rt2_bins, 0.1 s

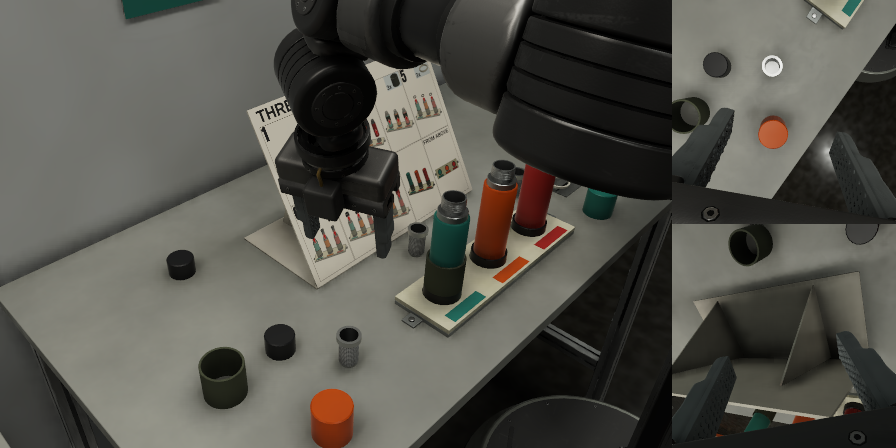R 558 -272 275, 11 42 -90, -47 -78 -42, 78. L 434 379 273, -2 -27 -96, -100 9 0, 74. Base. Camera 265 910 687, 26 -77 -58, -95 -32 0

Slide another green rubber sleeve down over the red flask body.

0 128 133 128 129 124 137 75 128 128 128 128 128 128 84 128 128 128
